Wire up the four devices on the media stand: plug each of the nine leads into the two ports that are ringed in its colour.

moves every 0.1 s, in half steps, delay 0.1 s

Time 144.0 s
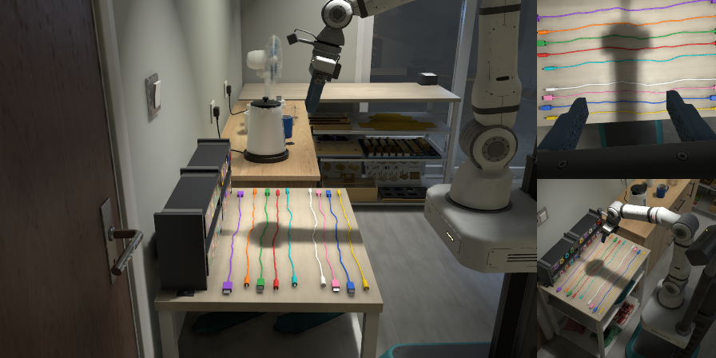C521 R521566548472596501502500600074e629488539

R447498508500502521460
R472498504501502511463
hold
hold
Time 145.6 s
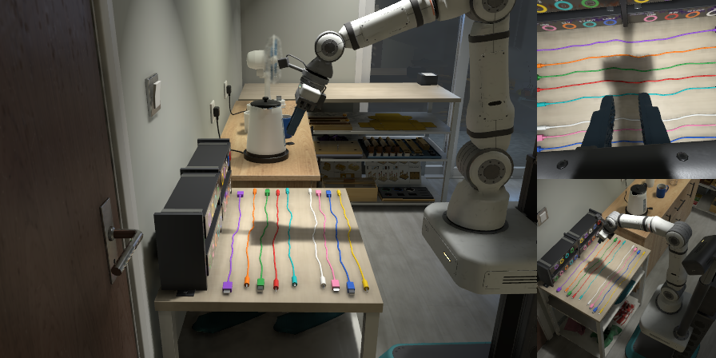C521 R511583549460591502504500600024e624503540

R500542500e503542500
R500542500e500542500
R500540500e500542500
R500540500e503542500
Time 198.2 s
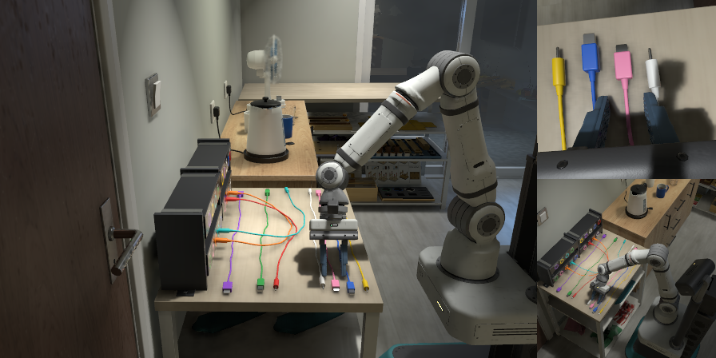C521 R534653491497587450400500505034e606543533

hold
hold
R500500497
R501500487
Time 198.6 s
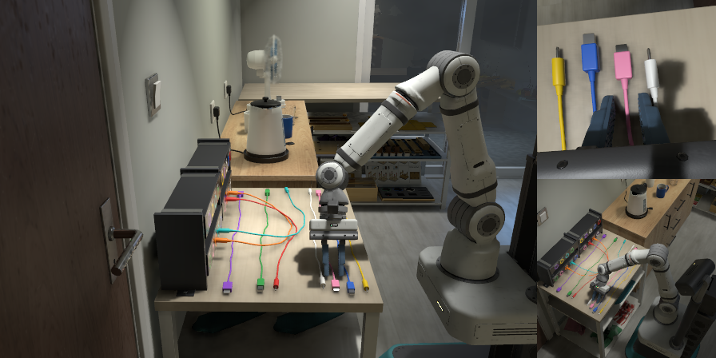C521 R534653490497587450400500505023e606543533

R500500479
R500500473
R499498475
R499500475
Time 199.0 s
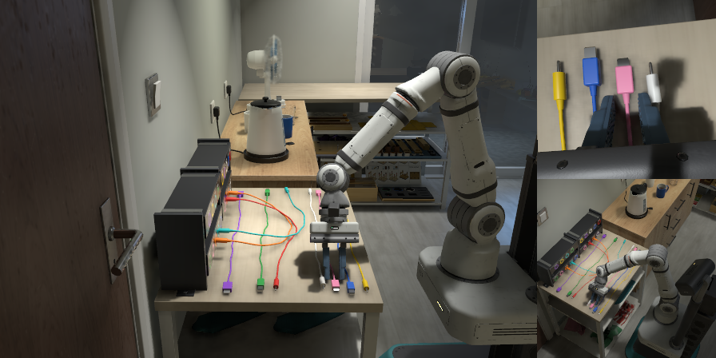C521 R533653486497587450400500505023e606544532

R500500476
R499498480
R499500483
hold
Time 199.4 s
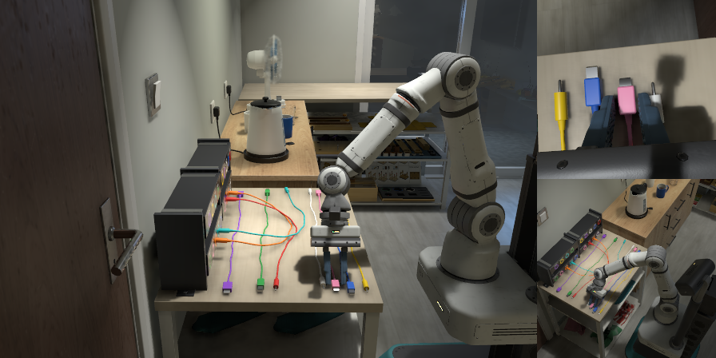C521 R533653481497587450400500505023e605544530

hold
hold
R500498500500500500477
hold
R500500500
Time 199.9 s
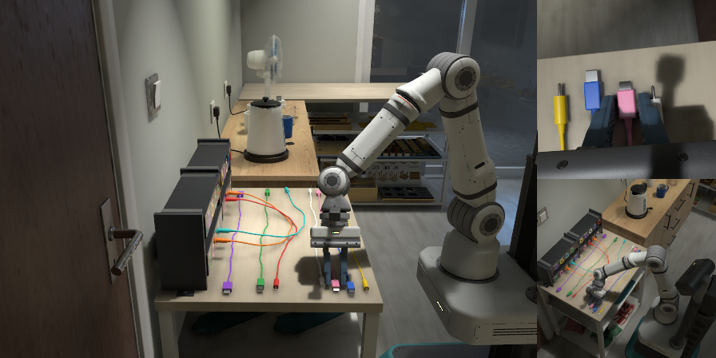C521 R533653481497587450400500505023e605544529

hold
hold
hold
R500496500500502500500
R500484500500508500500
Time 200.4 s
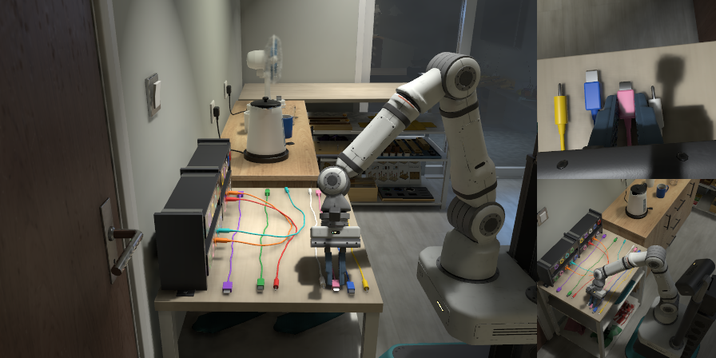C521 R533653481497587450400500505016e605544529

R496466502500516500500
R485450505500524500500
R472440510500532500500
R465440515500536500500
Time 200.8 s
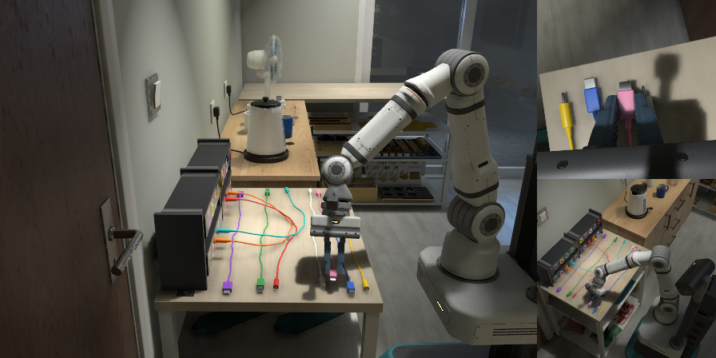C521 R531645481490587451402500519016e610542531

R458446516500536500500
R450458520500536500500
R445466523500536500500
R439474526500536500500
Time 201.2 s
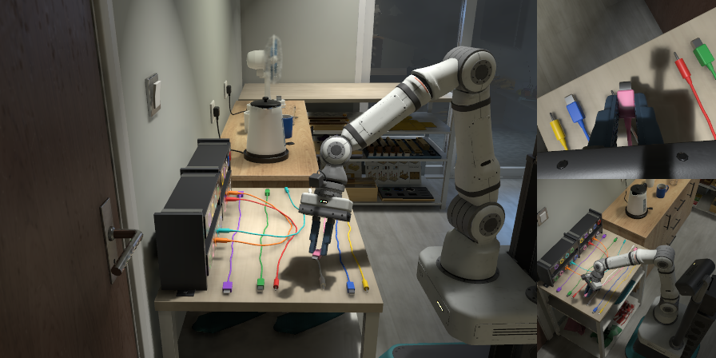C521 R522634486478587455411501545016e615541533

R436480526501534501500
R435490525501534501500
R433496523499536501500
R432502522499536501500
